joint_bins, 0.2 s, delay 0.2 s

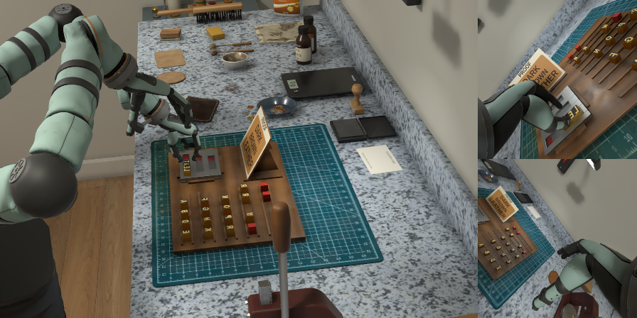R joints 115 83 -60 120 134 -115 103, 419 -205 327, 0 0 -100, 100 0 0, 81, tips 13 -10 103, 18 89 104, 3 90 105. L joints 102 64 -96 117 75 -67 99, 518 135 63, 2 0 -100, -98 17 -2, 9, tips 12 -24 104, 13 -55 105, 5 -36 60. Torso joints 237. Base. Camera 261 -1457 952, 20 85 -49, 96 -27 -6

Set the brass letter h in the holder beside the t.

128 128 128 128 128 128 128 255 128 128 128 128 128 128 128 128 128 133 104 130 117 135 117 142 30 128 128 128 128 128 128 129 128 129 128 128 128 128
